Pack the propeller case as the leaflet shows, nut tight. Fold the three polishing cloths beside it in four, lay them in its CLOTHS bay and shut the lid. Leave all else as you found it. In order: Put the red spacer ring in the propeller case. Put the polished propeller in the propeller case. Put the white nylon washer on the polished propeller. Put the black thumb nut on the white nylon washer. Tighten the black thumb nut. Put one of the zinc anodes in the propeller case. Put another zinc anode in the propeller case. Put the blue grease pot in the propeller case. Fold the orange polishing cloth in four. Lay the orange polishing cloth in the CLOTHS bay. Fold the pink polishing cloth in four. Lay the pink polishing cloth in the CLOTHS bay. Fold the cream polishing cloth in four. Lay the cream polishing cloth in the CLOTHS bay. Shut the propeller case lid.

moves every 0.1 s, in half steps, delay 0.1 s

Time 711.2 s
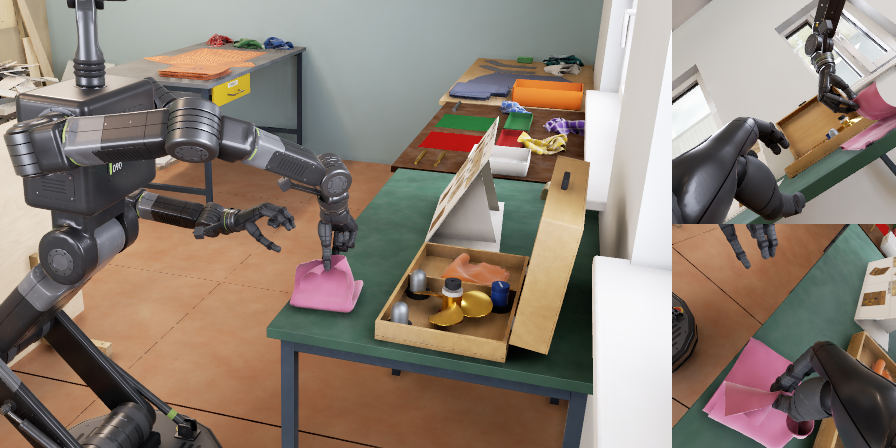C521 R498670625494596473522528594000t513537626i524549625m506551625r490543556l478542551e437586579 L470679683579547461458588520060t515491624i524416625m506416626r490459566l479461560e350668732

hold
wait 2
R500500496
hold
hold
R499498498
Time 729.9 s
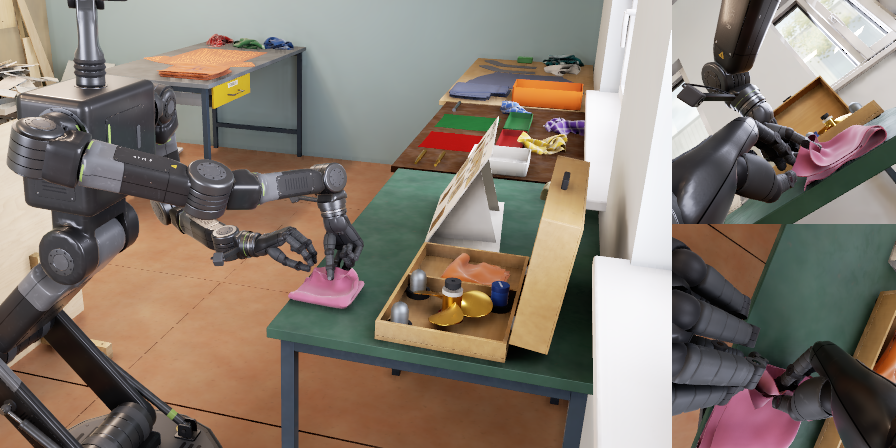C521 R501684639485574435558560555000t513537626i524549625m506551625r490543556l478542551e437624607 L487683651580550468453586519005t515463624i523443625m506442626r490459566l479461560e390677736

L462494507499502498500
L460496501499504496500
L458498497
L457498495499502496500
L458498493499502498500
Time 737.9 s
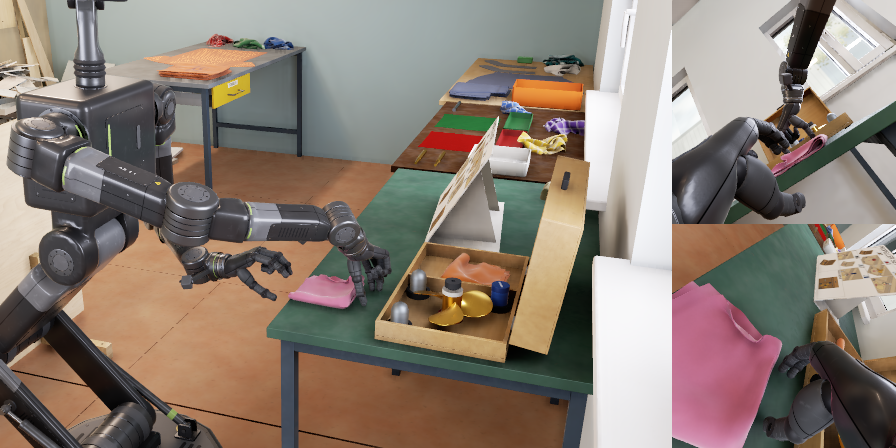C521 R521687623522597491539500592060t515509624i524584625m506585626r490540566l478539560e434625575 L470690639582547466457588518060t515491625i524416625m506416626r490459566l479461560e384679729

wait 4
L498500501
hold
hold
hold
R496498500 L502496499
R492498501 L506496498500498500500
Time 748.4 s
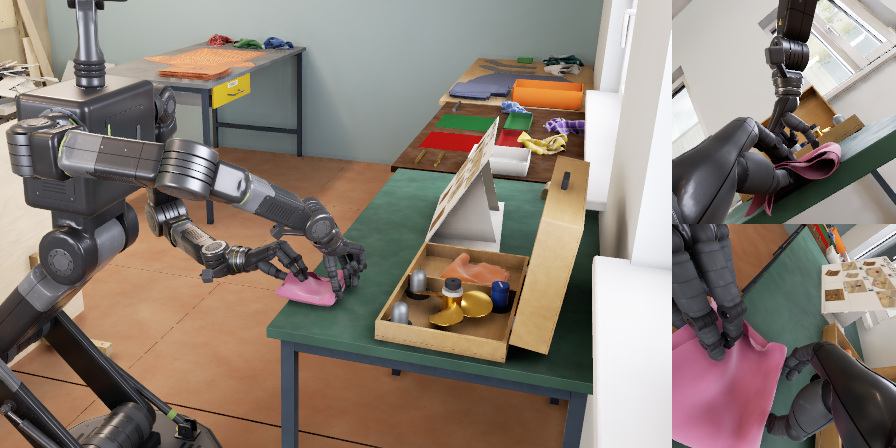C521 R508685627522597492539499592047t515516625i523577625m506577626r490540566l478539560e435602569 L483685636582547467457588517000t515462626i525447626m508447627r490457556l478458551e390681722

R505450468521498498500t500503499i500498499m500497499
R496446463527496498500t500499500i500499500m500498500
R490446459529496497500t500499500m500499500
R483446457531496496500t501505499i500497500m500496499r500500499l501500499
R481448456530500495500t500501500i500499500m500499500r500500501l501500500
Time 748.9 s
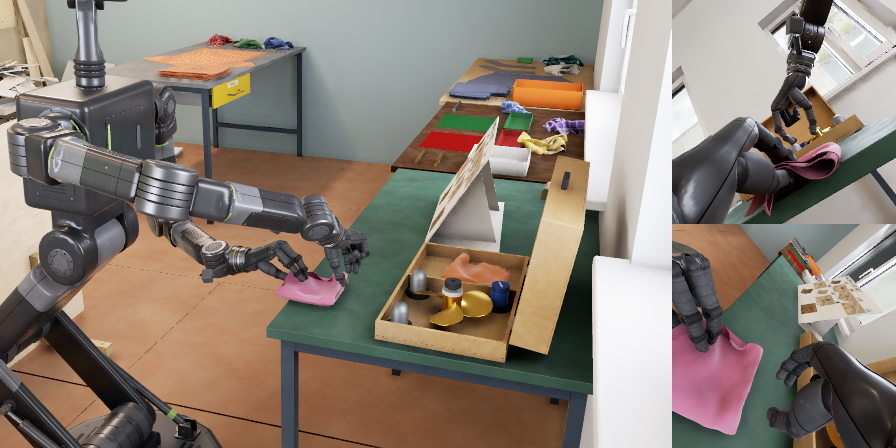C521 R509675621524597509536482592035t515521624i523572625m506571625r490540566l478539560e429606555 L483685636582547467456588517000t515462626i525447626m508447627r490457556l478458551e390681722

R474452456528502495500t500502500m500499500r500500501
R468458457526508494500t500506499i500497499m500497499r500500499l500500499
R462462457525512492500t500499500i501500500m500499500r500500499l499500500
R456466455522516491500t500505500i500498500m500498500l500500499
R455468456522516489500t500498501i500501501m500502501r500500501l500500501
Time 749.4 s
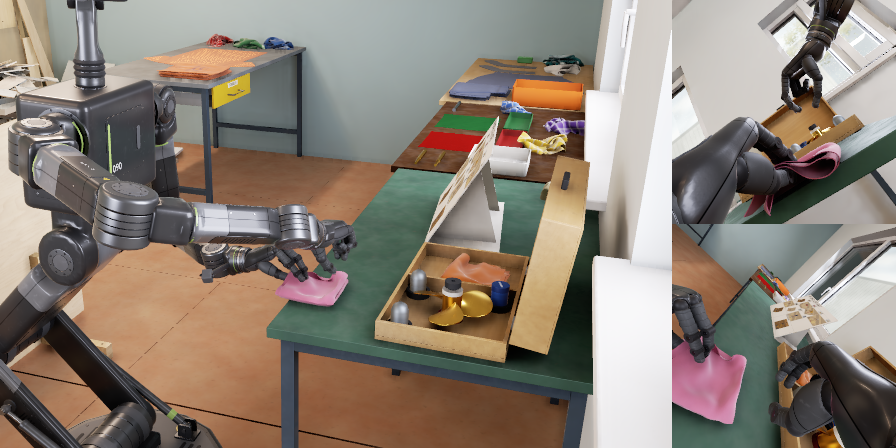C521 R501662609531590532539457582027t515526624i524569625m506567625r490540565l478539559e415612539 L483684636582547467457588517000t515462626i525447626m508447627r490457556l478458551e390681722

R455468456522518489500
R455472457520518490500m500502500
R455470457520518490500
R453470458520518492500
R454472460521518494500
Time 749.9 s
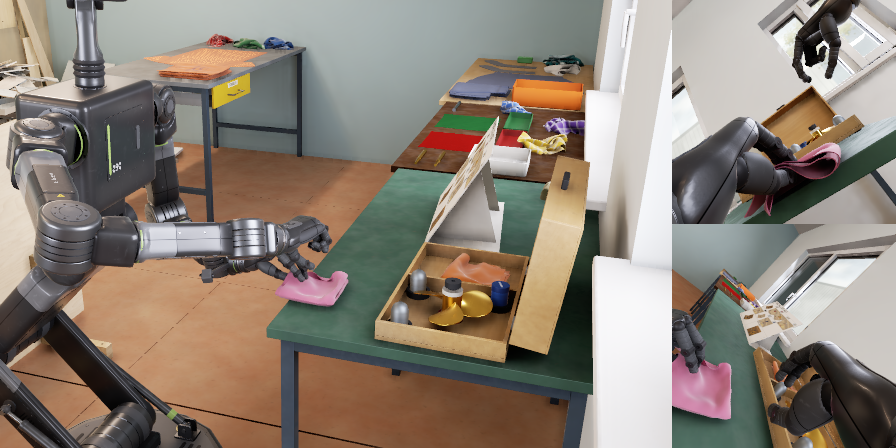C521 R491654598545580541546440566029t515525624i523570626m506569625r490540566l478539560e395616526 L482684636582547467457588517000t515462626i525447626m508447627r490457556l478458551e390681722

R457472463519518495500
R459474467520520501500
R462474474520520507500
R462476481519520516500
R464478486519518521500
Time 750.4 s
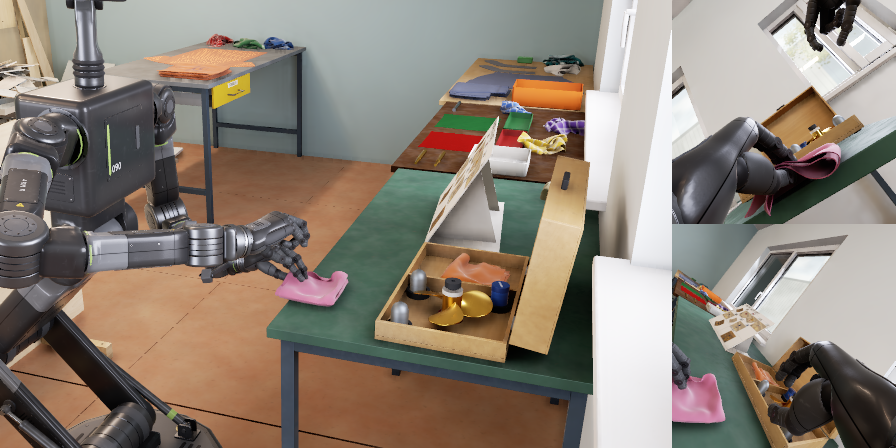C521 R480647589552572545556431545029t515525624i523570626m506569625r490540566l478539560e377619519 L482684636582547467457588517000t515462626i525447626m508447627r490457556l478458551e390681722

R465478488518518525500
R466480490519518527500
R466478490519518527500
R466478490519518527500
R465478488519518527500
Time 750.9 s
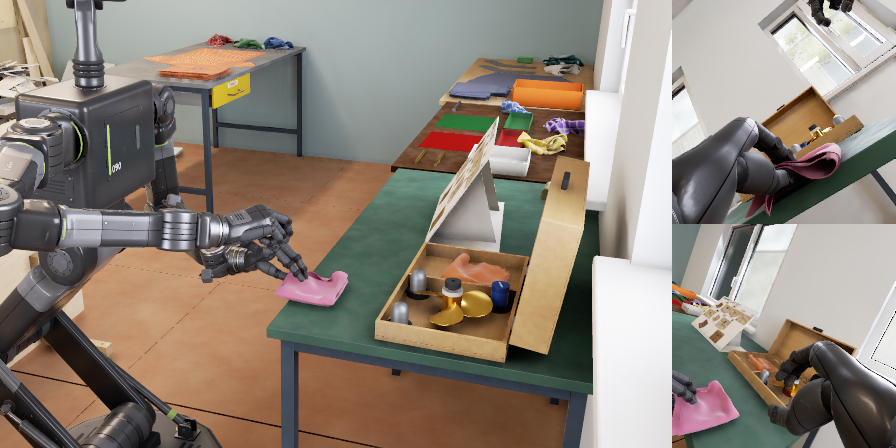C521 R471642586544575550576440524029t515525624i523570626m506569625r490540566l478539560e369606516 L482684636582547467457588517000t515462626i525447626m508447627r490457556l478458551e390681722

R465480488519520527500
R466482490517518528500
R468482489517518526500
R471482488515516522500e470458505
R479486491511514517500e468484500
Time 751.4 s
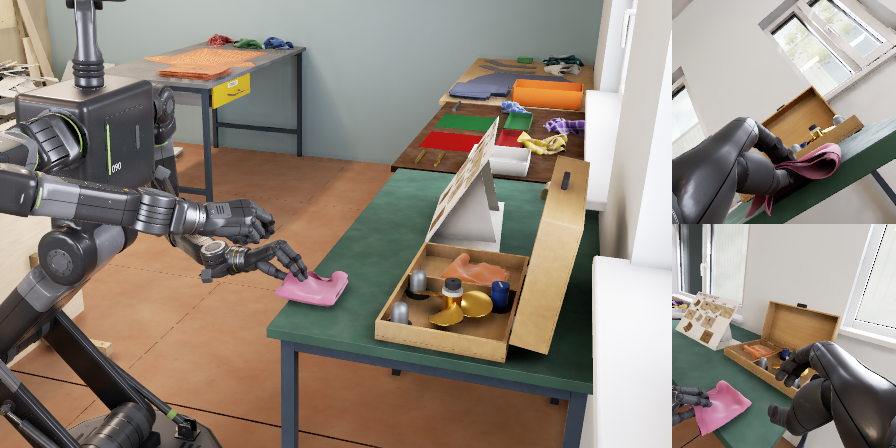C521 R462638583536575556590456501029t515525624i523570626m506569625r490540566l478539560e361590516 L482684636582547467457588517000t515462626i525447626m508447627r490457556l478458551e390681722

R485490495508510514500e473504498
R488492496508508514500e478510498
R488494496509506512500e481510501
R484492498510508513500e477512501
R476486494514512518500e464518501
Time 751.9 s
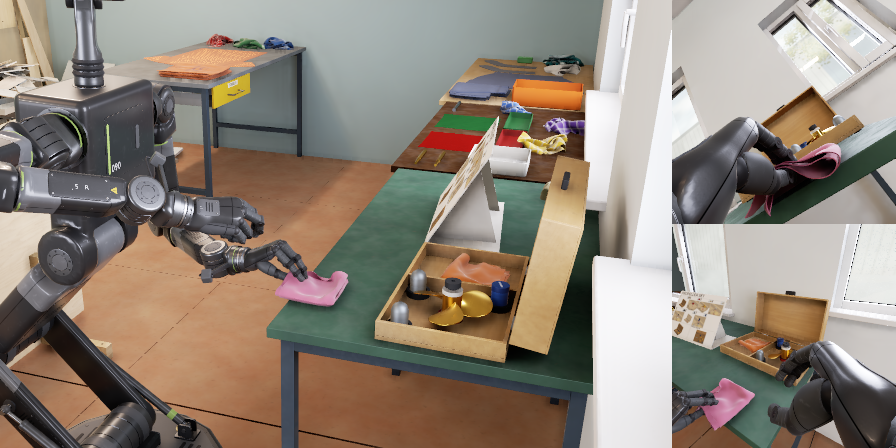C521 R457635581532574559594467490029t515525624i523570626m506569625r490540566l478539560e355589516 L482684636582547467457588517000t515462626i525447626m508447627r490457556l478458551e390681722

R471480492516516524500e457528500
R468482491518516523500e456538502
R472486494515514522500e464534501
R479490495511510517500e475526501
R488492496507508512500e484518502
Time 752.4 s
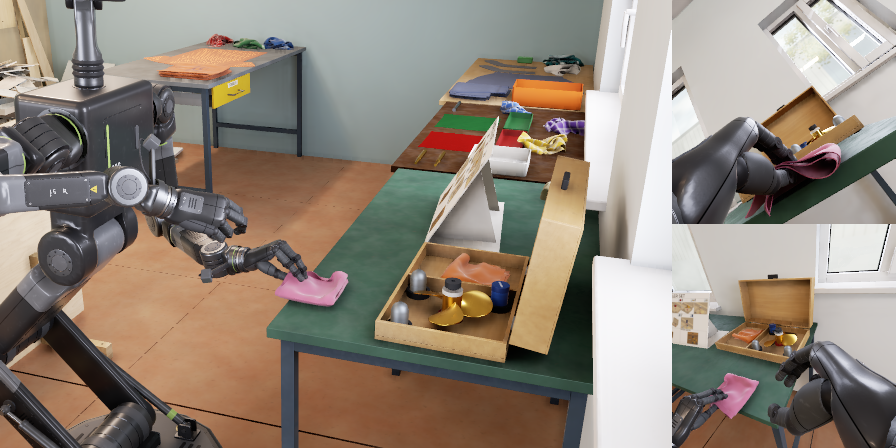C521 R449632579527571565596487475029t515525624i523570626m506569625r490540566l478539560e345597516 L482684636582547467457588517000t515462626i525447626m508447627r490457556l478458551e390681722

R496496500505504507500
hold
hold
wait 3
R503500503
R506500504
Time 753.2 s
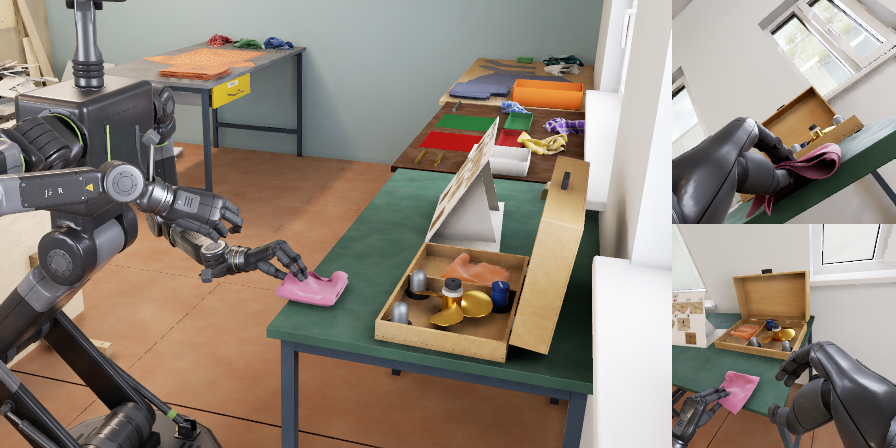C521 R448631579525570567596491473029t515525624i523570626m506569625r490540566l478539560e343599517 L482684636582547467457588517000t515462626i525447626m508447627r490457556l478458551e390681722

hold
hold
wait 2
Le491500493
Le472504477
Le454504465
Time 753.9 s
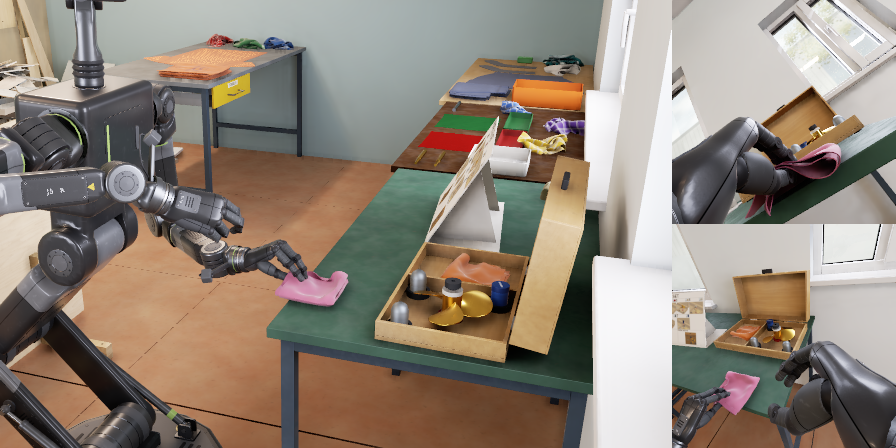C521 R449631579525570566596491473029t515525624i523570626m506569625r490540566l478539560e344598517 L482684636582547467457588517000t515462626i525447626m508447627r490457556l478458551e389681722

Le449504458
L502496506500502500500e460502469
L506490515500506500500e479500495
L512480530499512498500e503496529
L515472544497516497500e521490558
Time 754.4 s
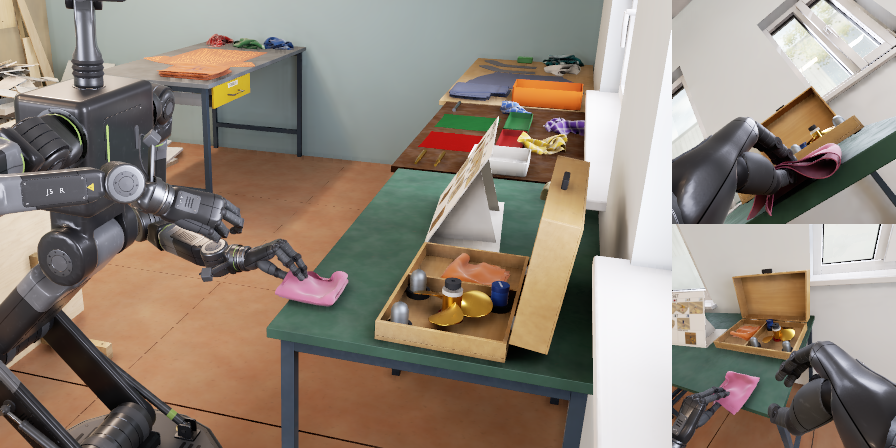C521 R448631579525570567596491473029t515525624i523570626m506569625r490540566l478539560e344598517 L482684636582547466457588518000t515462626i525447626m508447627r490457556l478458551e380682715

L517468549497520497500e535486577
L517466549497520497500m498509495
L519468548499520496500
L517470549496520495500
L518472551496522495500
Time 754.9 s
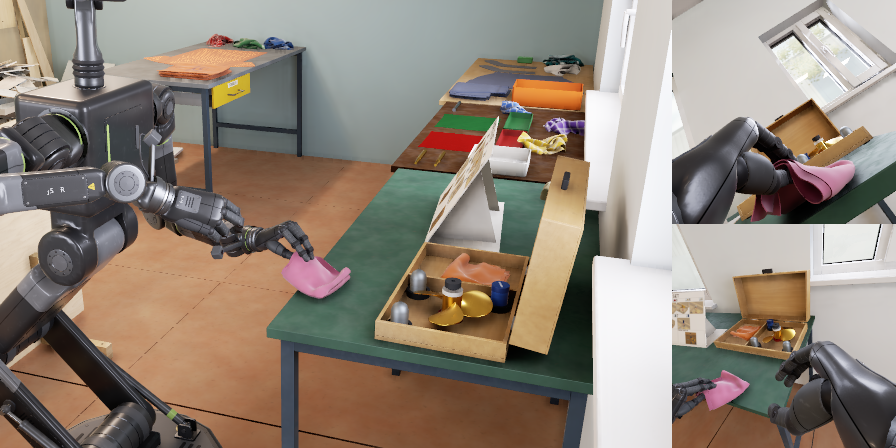C521 R449631579525570566596491473029t515525624i523570626m506569625r490540566l478539560e344598517 L486676647576544452463590523000t515462626i525447626m507448627r490457556l478458551e388678733

L519476553496524495500
L521478552497524497500
L518480551499522498500
L517476543501518504500
L514472531508512510500
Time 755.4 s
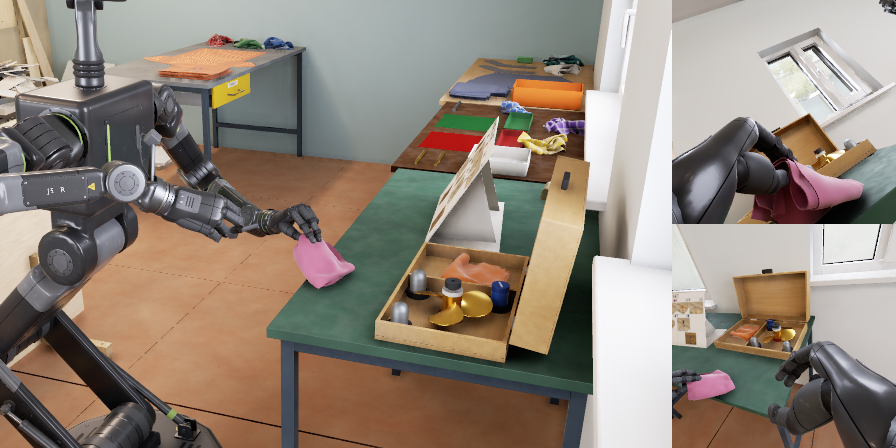C521 R449631579525570566596491473029t515525624i523570626m506569625r490540566l478539560e344598517 L489670658568540438470592527000t515462626i525447626m507448627r490457556l478458551e408659759

L513470516512504515500
L504466499514502514500
L499462486511504513500e435580440
L501464491517500515500e417614389
L510470503522492523500e441604373
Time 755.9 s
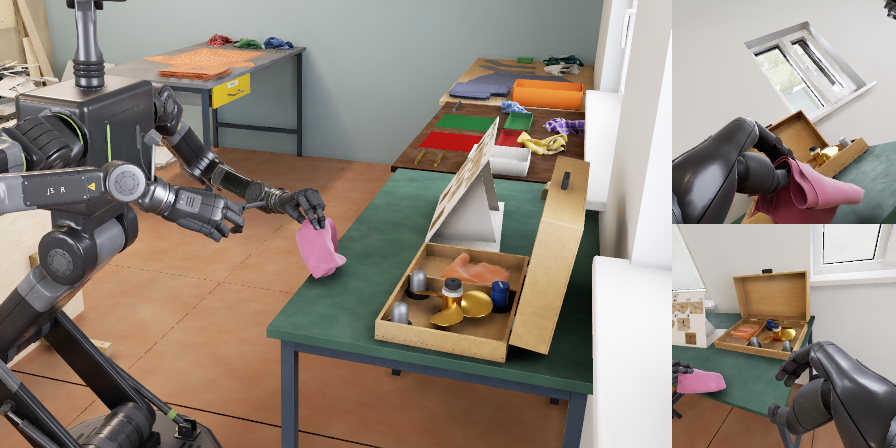C521 R449631579525570566596491473029t515525624i523570626m506569625r490540566l478539560e344598517 L491662662558552437465586538000t515462626i525447626m507448627r490457556l478458551e405660760

L510468503526492526500e493566395
L511460496526492526500e538534423
L510460492526494526500e566514444
L508458493526494526500
L508462493526492526500
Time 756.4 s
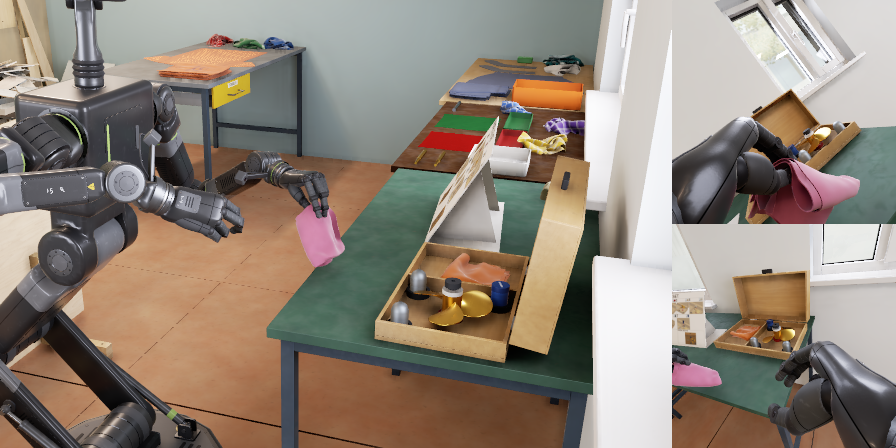C521 R449631579526570566596491473029t515525624i523570626m506569625r490540566l478539560e344598517 L493654661548574453446567550000t515462626i525447626m507448627r490457556l478458551e404675736

L507462491524490527500
L507466491522490528500
L507470491519488527500
L507474491519486527500
L506474489517484528500
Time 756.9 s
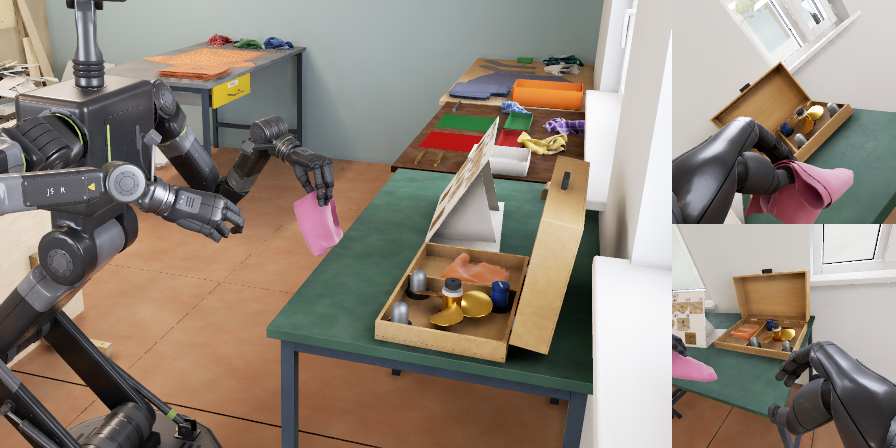C521 R449631579525570566596491473029t515525624i523570626m506569625r490540566l478539560e344598517 L494646660532591472429542556000t515463626i525447626m507448627r490457556l478458551e427670727

L506474489517484528500
L507474491517484528500
L507474491517484528500
L507474491517482528500e567438467
L507476491517484526500e561432480
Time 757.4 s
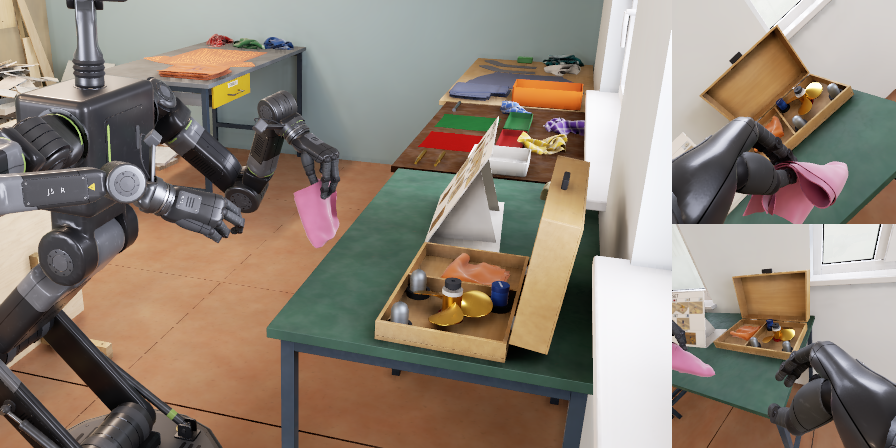C521 R449631579525570566596491473029t515525624i523570626m506569625r490540566l478539560e344598517 L495640658512599489414516549000t515463626i525447626m507448626r490457556l478458551e446659716

R499498503 L508478493516486524500e556426499
L506482493513488521500e548428513
L505486496510490515500e539434521
L503490501506494509500e523456519
L501494502501496504500e510478509
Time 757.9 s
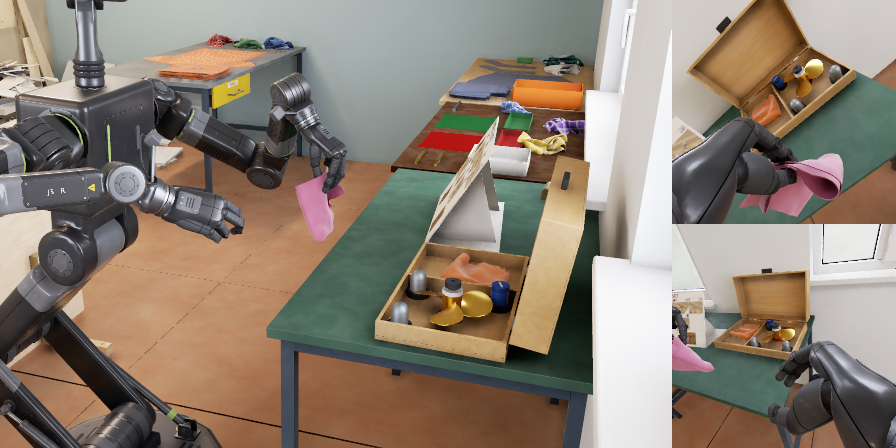C521 R449631579525570567596491473029t515525624i523570626m506569625r490540566l478539560e344598517 L496636655493600503408493539000t514463626i525447626m507448626r490457556l478458551e459642716

hold
hold
hold
hold
hold
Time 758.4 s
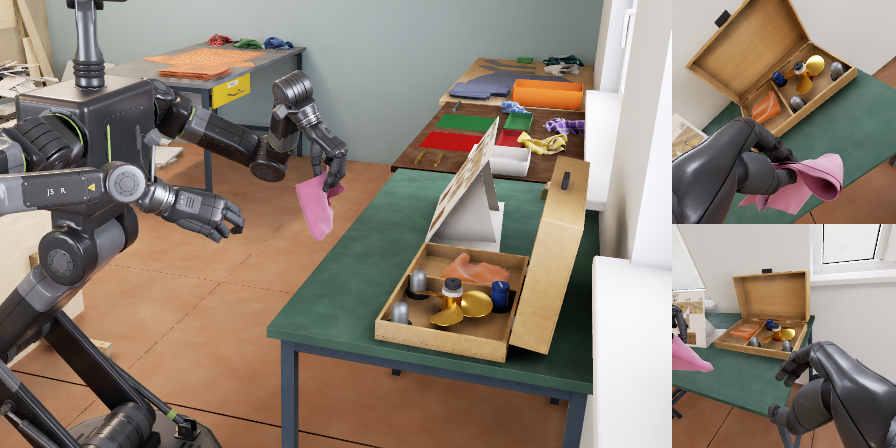C521 R449631579525570567596491473029t515525624i523570626m506569625r490540566l478539560e344598517 L496635655492600503407491537000t514463626i525447626m507448626r490457556l478458551e460639717

L500498504
hold
hold
hold
hold
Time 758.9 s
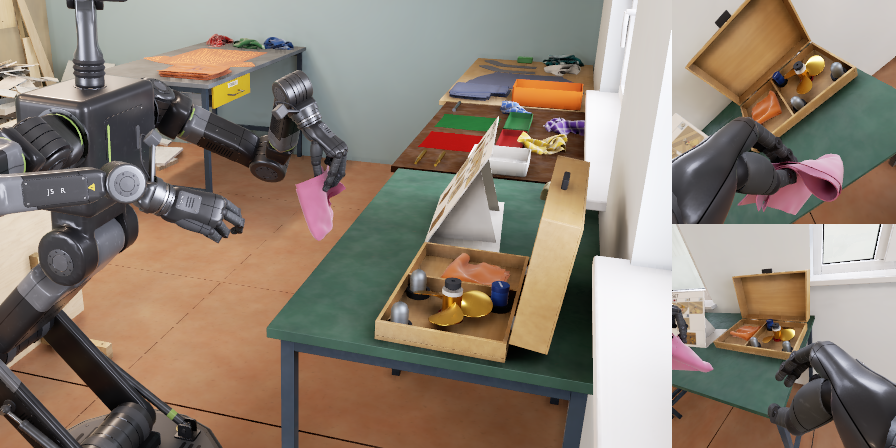C521 R449631579525570567596491473029t515525624i523570626m506569625r490540566l478539560e344598517 L496635656492600503407491537000t514463626i525447626m507448626r490457556l478458551e460639717

hold
hold
hold
hold
B501501500
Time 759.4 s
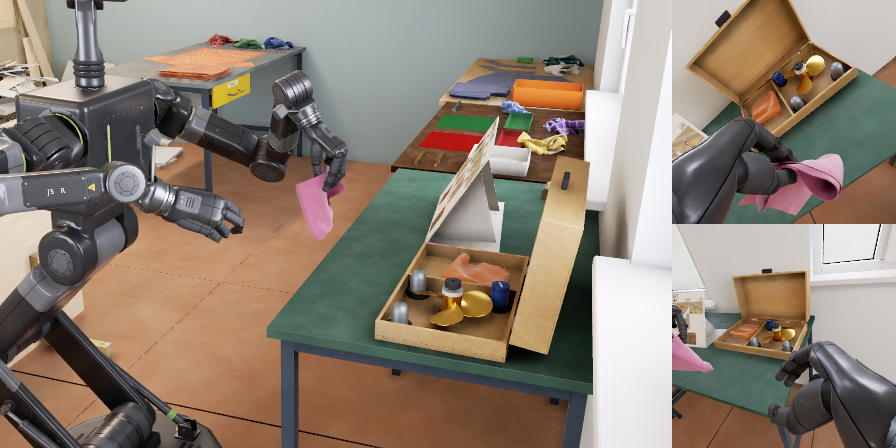C521 R449631579525570567596491473029t515525624i523570626m506569625r490540566l478539560e344598517 L496635656492600503407491537000t514463626i525447626m507448626r490457556l478458551e460639717

B508504499
L501500504 B520509498
B533514496
B543519495
B551522494
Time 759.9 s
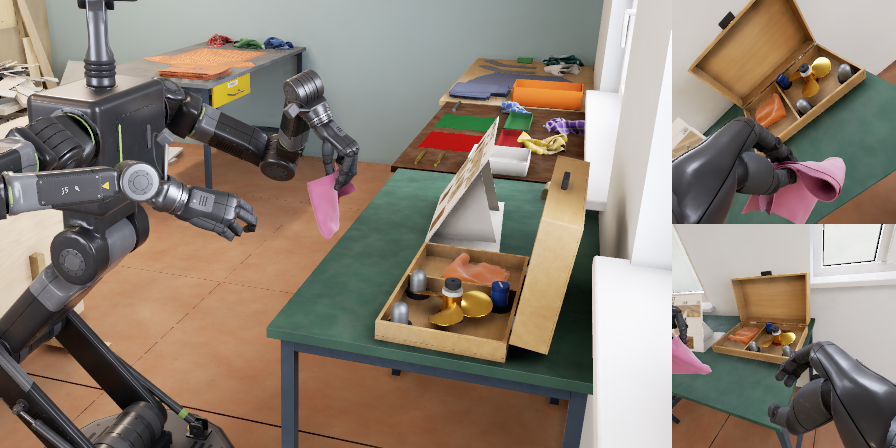C521 R457631580526570566595491472029t515525624i523570626m506569625r490540566l478539560e351598518 L505635656492600503408492538000t514463626i525447626m507448626r490457556l478458551e468639718

B557525494
B560526494
B559526494
B555524494
B548521494
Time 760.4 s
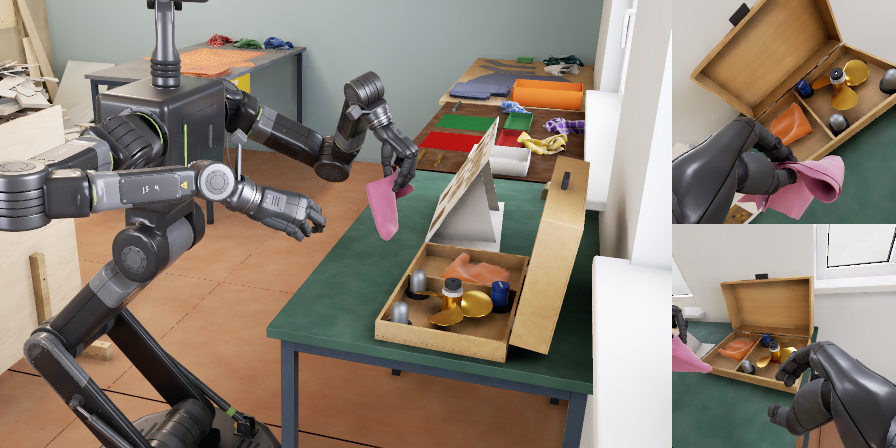C521 R489631582527570566595491470029t515525624i523570626m506569625r490540566l478539560e379598522 L539635658492600504409491540000t514463626i525447626m507448626r490457556l478458551e501639720

B540517495
L492494501 B529513497
B515507499
hold
hold
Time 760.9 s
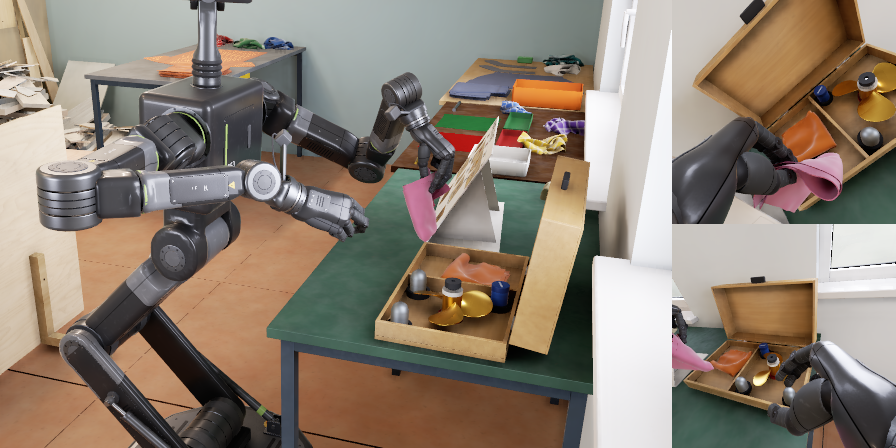C521 R506631583528570565595492469029t515525624i523570626m506569625r490540566l478539560e397599525 L556636658491600504409491541000t514463626i525447626m507448626r490457556l478458551e522639721

hold
hold
hold
hold
hold
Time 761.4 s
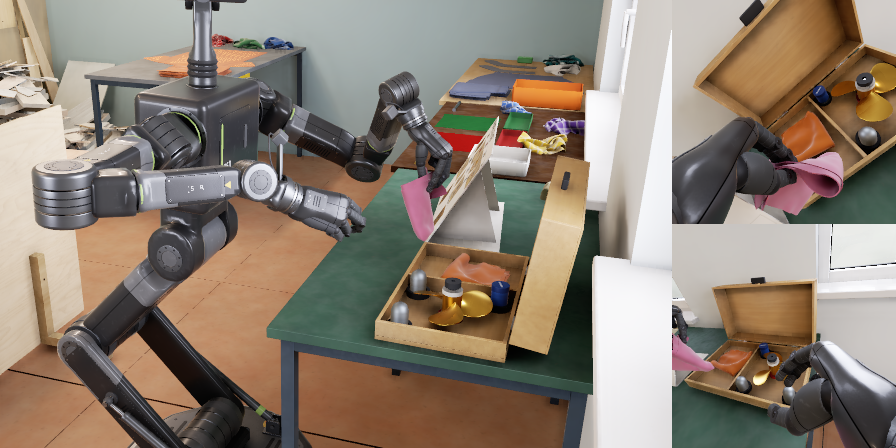C521 R505631583528570565595491469029t515525624i523570626m506569625r490540566l478539560e397598525 L555635658492600504409491541000t514463626i525447626m507448626r490457556l478458551e522639721

hold
hold
hold
hold
hold
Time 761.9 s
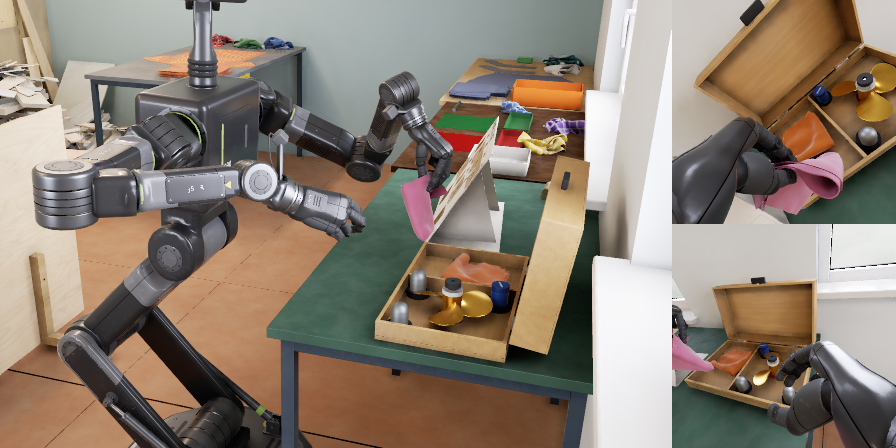C521 R505631583528570565595491469029t515525624i523570626m506569625r490540566l478539560e397598525 L555635658492600504409491541000t514463626i525447626m507448626r490457556l478458551e522639721

hold
hold
hold
hold
hold
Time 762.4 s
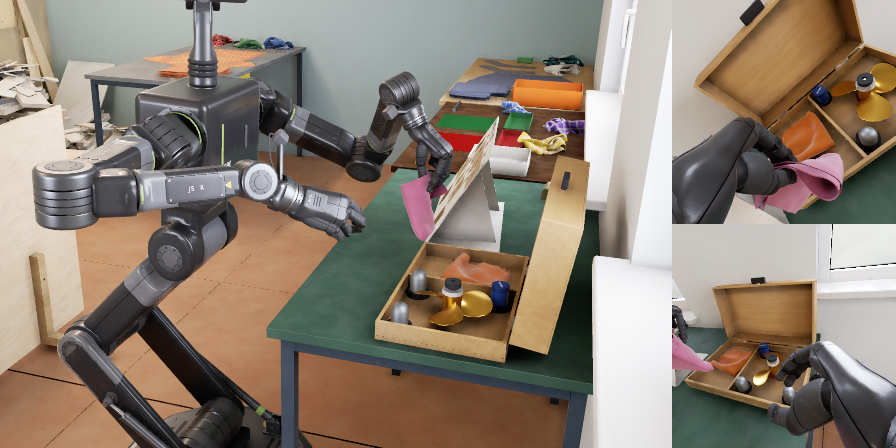C521 R505631583528570565595491469029t515525624i523570626m506569625r490540566l478539560e397598525 L555635658492600504409491541000t514463626i525447626m507448626r490457556l478458551e522639721

hold
hold
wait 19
L506502500501500504500
L511508496502502506500e507486502
L520514492504502509500e511476506
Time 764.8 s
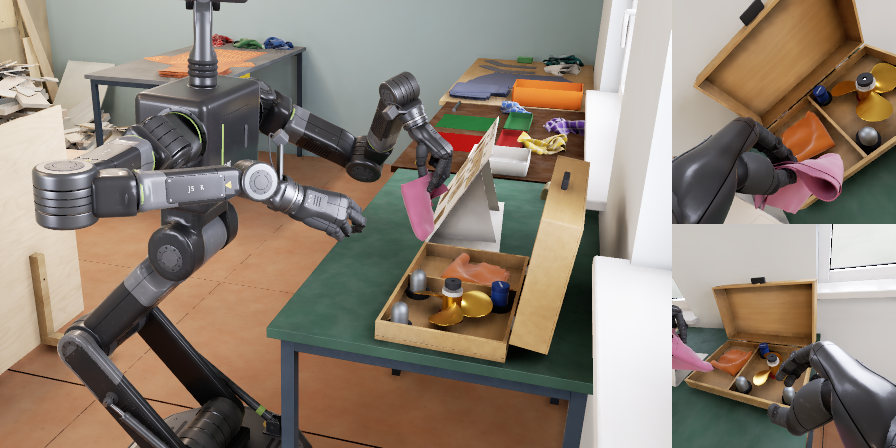C521 R505631583528570565595491469029t515525624i523570626m506569625r490540566l478539560e397598525 L555635658491600504409490541000t514463626i525447626m507448626r490457556l478458551e522639721

L524516490505502513500e514468507
L527518487506502515500e514466503
L525518488505502513500e514466499
L526520490507502512500e514468497
L526520490505502513500e513468495
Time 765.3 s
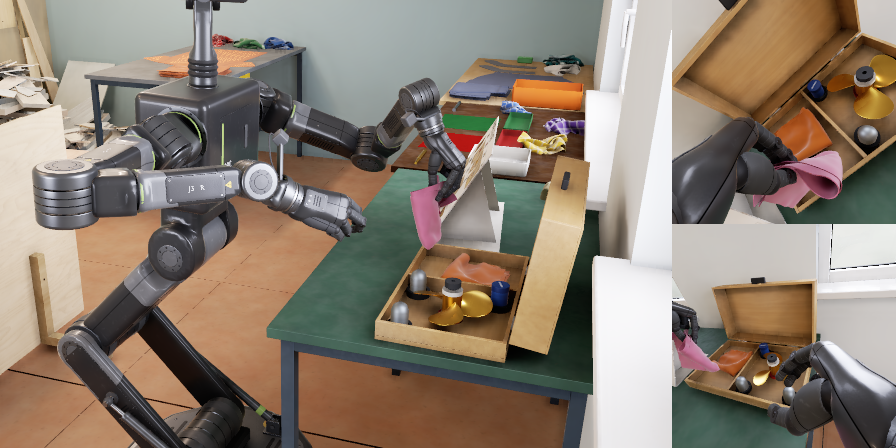C521 R505631583528570565595491469029t515525624i523570626m506569625r490540566l478539560e397598525 L561640655481598509412479542000t515463626i525447626m507448626r490457556l478458551e525631721

L526520490505502513500e512470491
L522522491505502513500e509478486
L520524492505502513500
L519526493504502511500
L518526491506502510500
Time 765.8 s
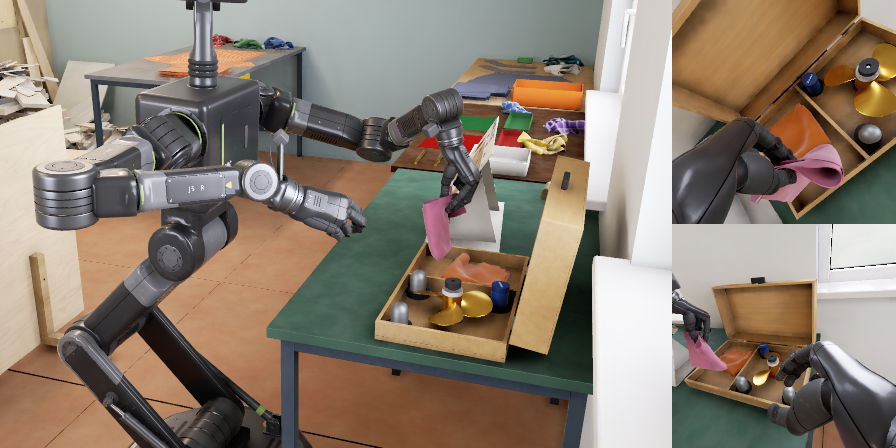C521 R505631583528570565595491469029t515525624i523570626m506569625r490540566l478539560e397598525 L566646652469594515416466542000t515463626i525447626m507448626r490457556l478458551e528625718

L517528493506504510500
L515526494506504510500
L514522497504502509500
L511516496503500507500
L508512499502500506500
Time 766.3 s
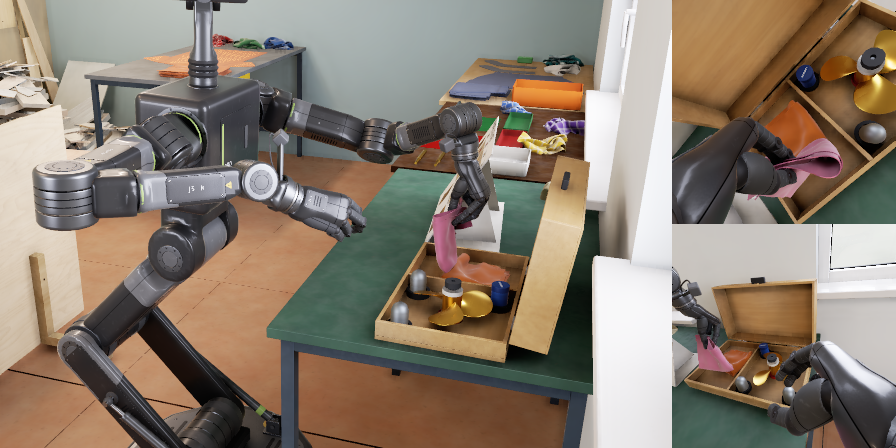C521 R505631583528570565595491469029t515525624i523570626m506569625r490540566l478539560e397598525 L570652650461590521421456542000t515463626i525447626m507448626r490457556l478458551e529624711

hold
hold
hold
hold
hold
